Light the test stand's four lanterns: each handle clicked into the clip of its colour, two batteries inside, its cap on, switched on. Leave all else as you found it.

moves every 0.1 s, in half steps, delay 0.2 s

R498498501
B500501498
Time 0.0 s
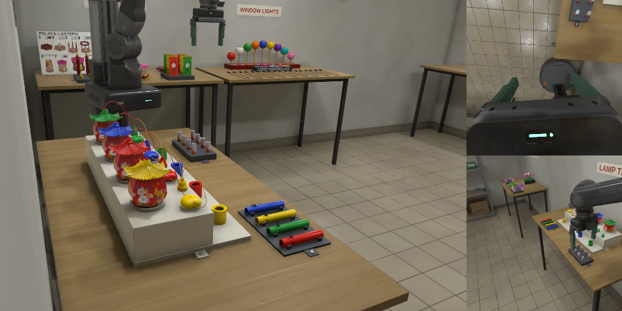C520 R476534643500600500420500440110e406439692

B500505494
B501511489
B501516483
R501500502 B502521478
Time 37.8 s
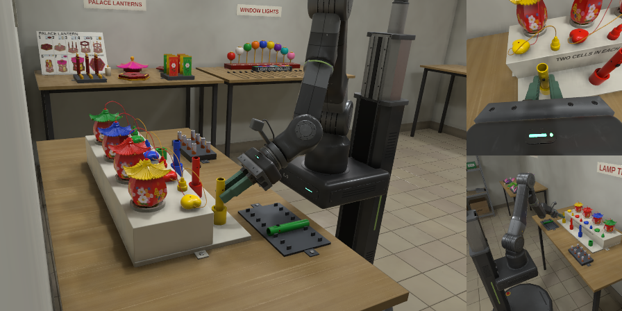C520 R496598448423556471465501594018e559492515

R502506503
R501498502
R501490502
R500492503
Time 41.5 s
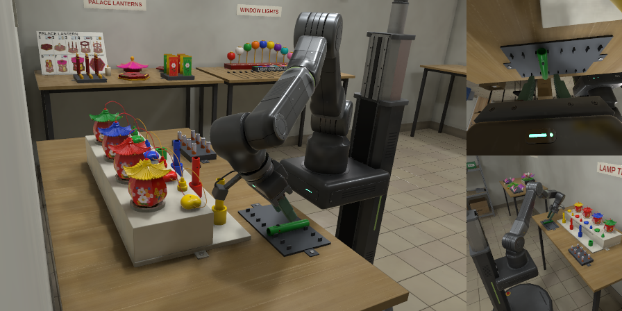C520 R533605443552581527455500589038e550513495

R500534503500500500462
R501522502
R501510502
hold
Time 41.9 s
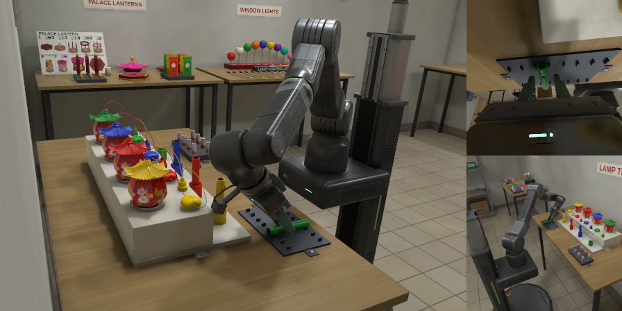C520 R533612443552581527455500589038e549516493

hold
hold
hold
hold
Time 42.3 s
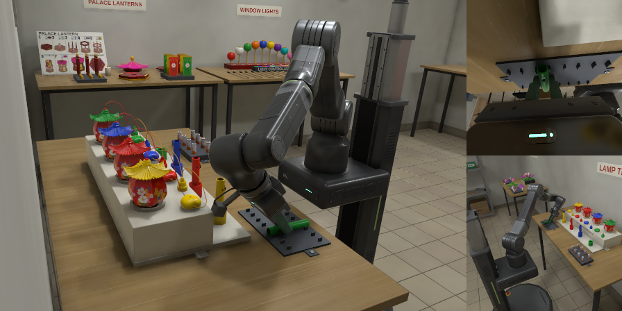C520 R533613443552581527455500589018e549516493

R501490502
R501482504
R494472512498502504500
R483468523499504508500
R467464543499506518500
R452468562499510528500
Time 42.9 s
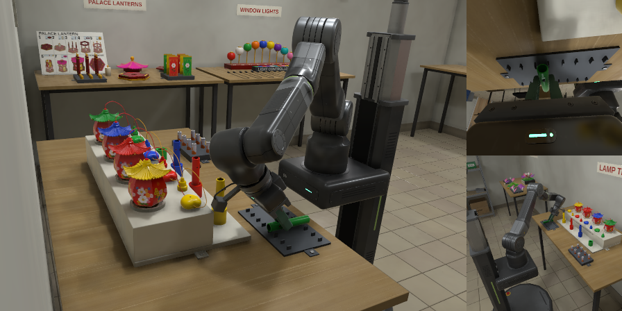C520 R533610444551582526455500589018e549514495

R438474580495514536500
R428480590494514542500
R422482595496516544500
R422482595497516545500
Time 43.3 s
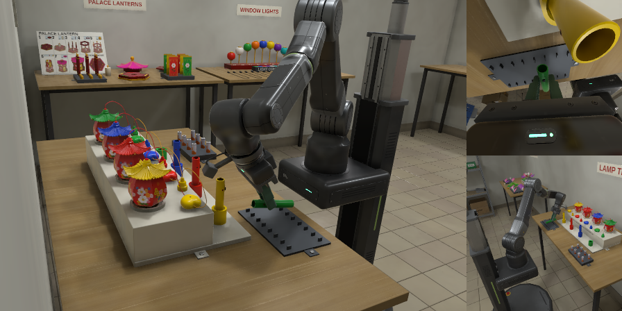C520 R523603456537590521463493593018e551501506

R423480597497516545500
R423478597497516545500
R422480598497516545500
R422480598497516545500
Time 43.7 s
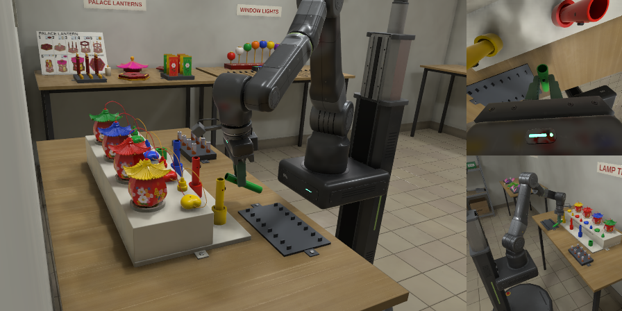C520 R504599480504599516480485597018e555487526

R422476598496516544500
R422476598494518545500
R422476598495518546500
R420474597497516545500
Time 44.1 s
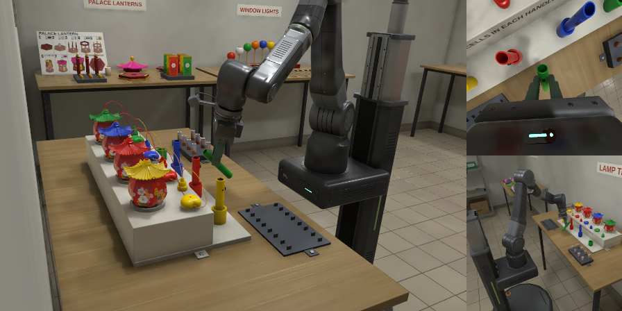C520 R487594501474596514497484599018e558480540

R415474593497516545500
R411474591497518545500
R410474587497518545500
R413474580496516544500
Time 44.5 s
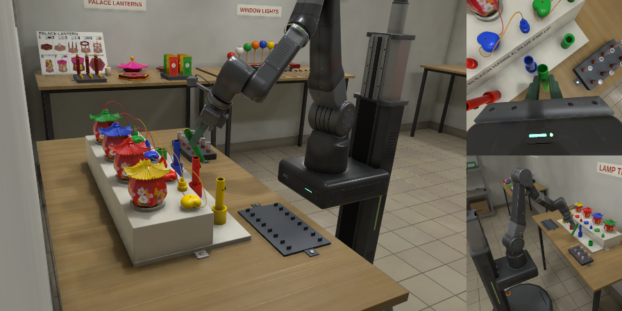C520 R470589522447583517514489598018e556478548

R422482570495512539500
R437492556496510531500
R460502536499508521500
R479508521500504513500
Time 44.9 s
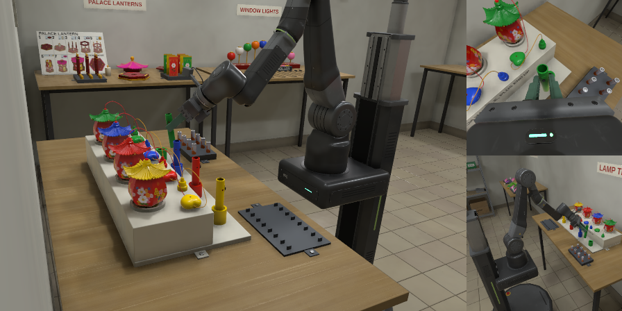C520 R453585538427564522527497596018e547480554

R492508509
R498506504
hold
hold
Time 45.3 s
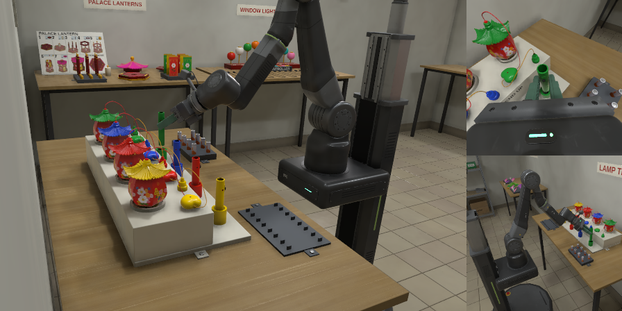C520 R448587542423559524530500595018e543481555

hold
hold
R502500499
R503500498
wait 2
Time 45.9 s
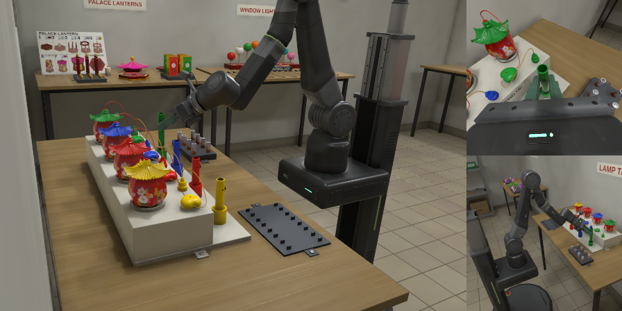C520 R448587542423559524530500595018e543482554

hold
R500504500
R502512499
R503518500
R501520502497500500500
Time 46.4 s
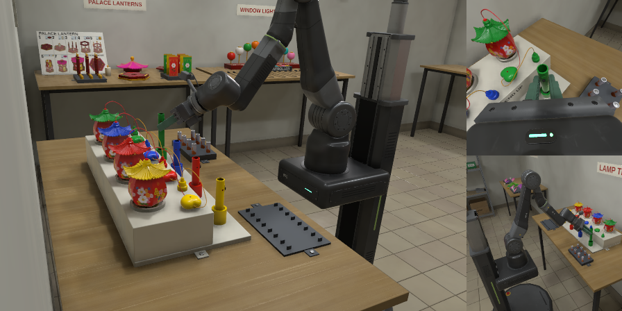C520 R448588542423559524530500596018e542482554

R501524502
R502530499500500500500
R502528499
R503524500
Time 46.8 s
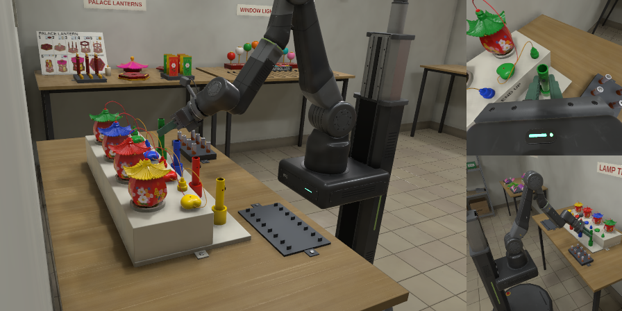C520 R448593542423559524530501595018e538484553

R503522500
R501520502
R503522500
R501526502
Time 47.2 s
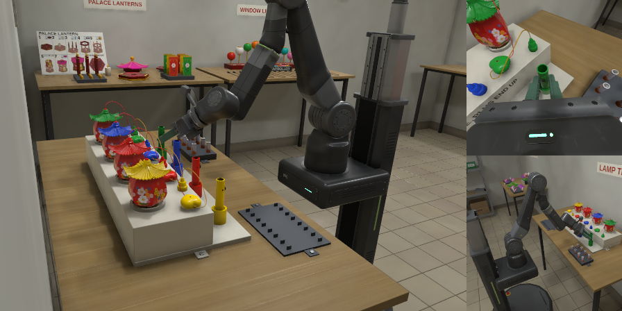C520 R448598542422558524530500595018e535486552

R500526500
hold
hold
R500520500498500491520
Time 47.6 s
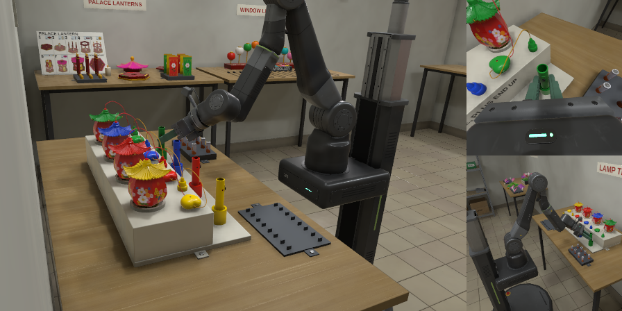C520 R448598542421556524530501595018e533487552

R500514500
R503510500
R503506500
R500496500
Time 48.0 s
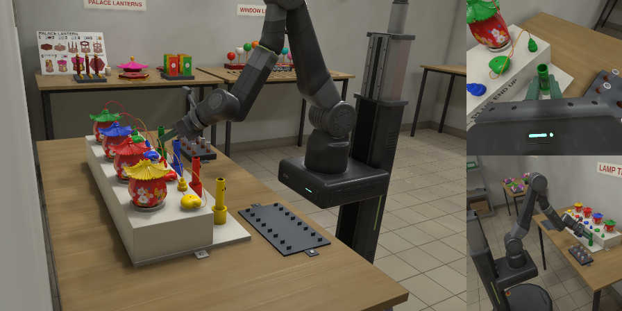C520 R448598542422557525530500595019e534487552

R501488502
R503492500
hold
hold
